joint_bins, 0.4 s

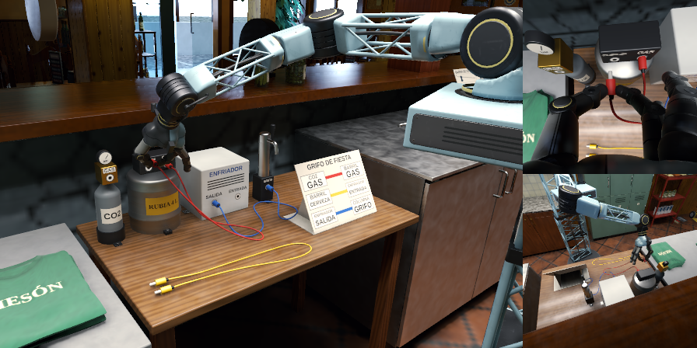R joints 23 90 71 89 53 -72 15, 901 174 266, 54 -18 -82, -42 -90 -8, 10, tips 0 -15 174, 30 95 176, 0 18 177, -30 96 176. Torso joints 778. Base. Camera -38 1040 716, 51 -78 -36, -83 -55 3

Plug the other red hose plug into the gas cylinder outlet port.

90 132 127 99 138 113 131 1 128 128 128 128 128 128 128 128 128 128 128 128 120 128 128 128
